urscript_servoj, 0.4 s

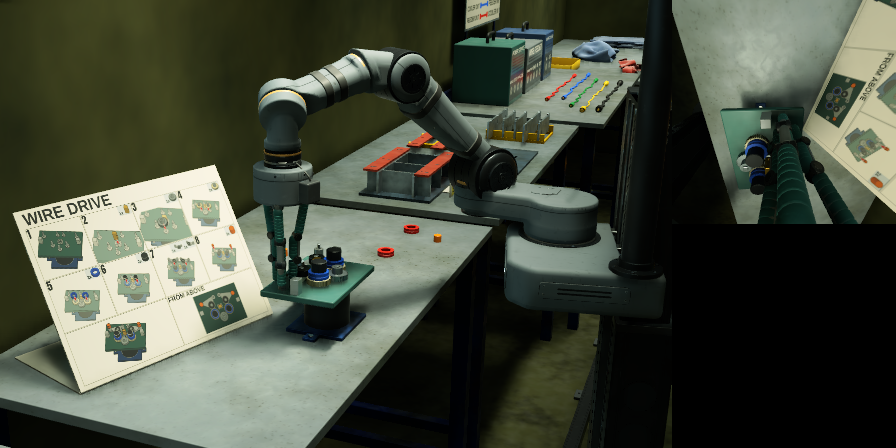R joints 16 -57 39 68 -25 86 -104, 537 252 115, 0 0 -100, 86 50 0, 17. Torso joints 715. Base. Camera 181 1736 699, 17 -94 -31, -98 -18 1
servoj([0.2715, -1.0020, 0.6757, 1.1944, -0.4371, 1.5097, -1.8090])
rq_move(222)
set_torso([0.715])
set_base([0.000, 0.000, 0.0000])

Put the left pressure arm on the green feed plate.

servoj([0.2720, -1.0024, 0.6671, 1.1985, -0.4365, 1.5091, -1.8087])
rq_move(238)
set_base([0.000, 0.000, -0.0002])
